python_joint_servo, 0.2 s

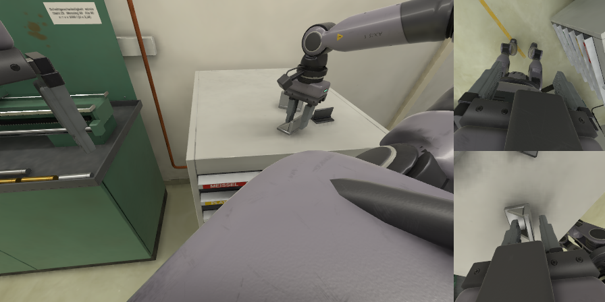R joints 30 126 -45 108 -63 73 -91, 254 -561 1039, 1 0 -100, -99 15 -1, 36. L joints 130 2 -91 80 -51 97 -99, 340 -37 1202, 0 0 -100, 0 -100 0, 94. Torso joints 391. Camera 112 -65 1325, 48 -59 -65, -77 -64 0
right.servo_j([0.526, 2.203, -0.784, 1.884, -1.091, 1.270, -1.580])
right.gripper.move(0.036)
left.servo_j([2.269, 0.034, -1.580, 1.402, -0.882, 1.692, -1.732])
left.gripper.move(0.094)
torso.move(0.391)

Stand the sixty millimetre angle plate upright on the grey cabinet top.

right.servo_j([0.527, 2.204, -0.785, 1.885, -1.091, 1.269, -1.580])
right.gripper.move(0.041)
